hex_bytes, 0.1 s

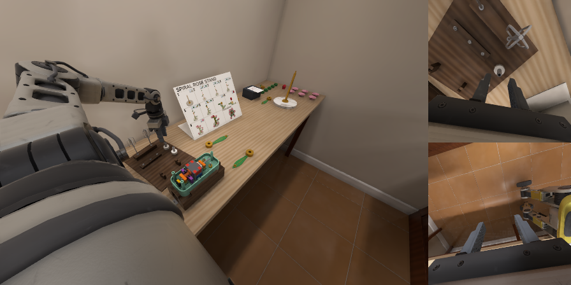R 346 204 -22, 0 100 0, -71 0 -71, 60. L -253 454 544, 0 100 0, 5 0 100, 36. Base. Head 45 42. Camera 549, 0 67 74, 100 0 0

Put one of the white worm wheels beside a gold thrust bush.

800800800800800800742800800800800800800ABF800800800800800
